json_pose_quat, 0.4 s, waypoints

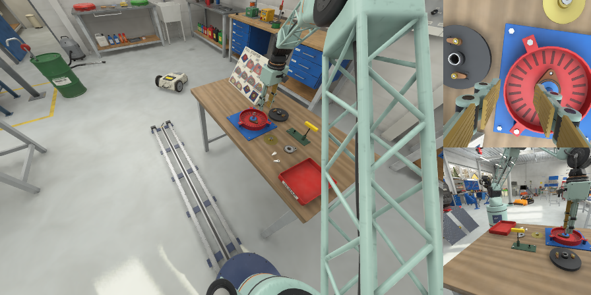R 870 464 121, 1 0 -100, -90 43 -1, 56. Base. Camera 43 252 696, 52 34 -78, 55 -83 0
{"arm": {"position": [0.870, 0.464, 0.121], "rotation": [0.006, -0.533, 0.846, -0.001], "gripper": 0.056}, "base": [0.000, 0.000, 0.000]}

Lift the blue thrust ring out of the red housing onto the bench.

{"arm": {"position": [0.817, 0.504, 0.116], "rotation": [0.000, -0.534, 0.846, 0.003]}}
